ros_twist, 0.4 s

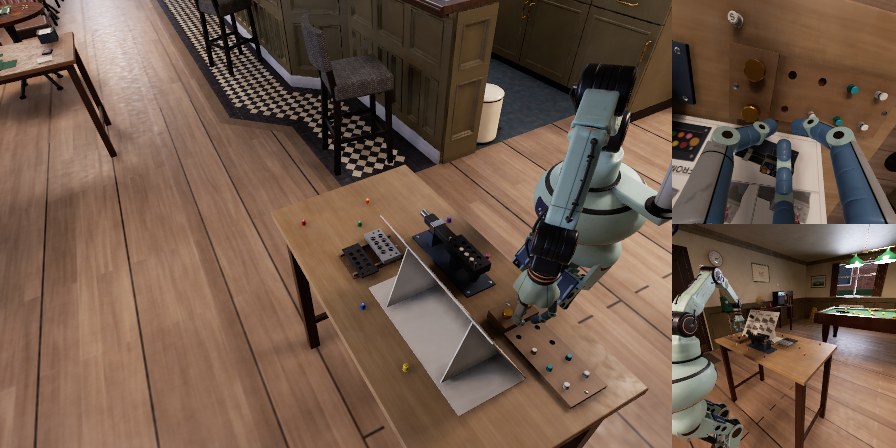R 454 314 97, 0 -1 -100, 27 96 0, 19, tips 0 -17 147, 15 9 146, -15 9 147. Base. Camera 1058 739 1003, -24 -70 -67, -92 39 -8

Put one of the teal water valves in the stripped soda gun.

twist: {linear: {x: -0.005, y: 0.182, z: -0.046}, angular: {x: 0.01, y: 0.02, z: -0.23}}
gripper: {position: 0.019}
thumb: {thumb_x: 0.000, thumb_y: 0.000, thumb_z: 0.000}
index: {index_x: 0.000, index_y: 0.000, index_z: 0.000}
middle: {middle_x: 0.000, middle_y: 0.000, middle_z: 0.000}
cmd_vel: {linear: {x: 0.000, y: 0.000}, angular: {z: 0.000}}
